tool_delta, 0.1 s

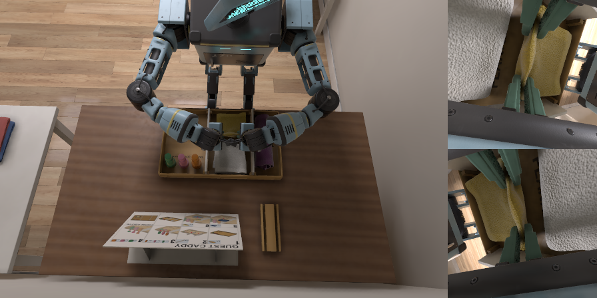R 0 1110 543, 23 84 50, -2 52 -86, 9. L 82 1111 543, -21 83 51, 2 -52 86, 8. Base. Camera 1157, 1 92 39, 100 -1 0

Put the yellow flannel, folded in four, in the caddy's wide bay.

R499513501500500500496 L498486502500500499496 B500500500
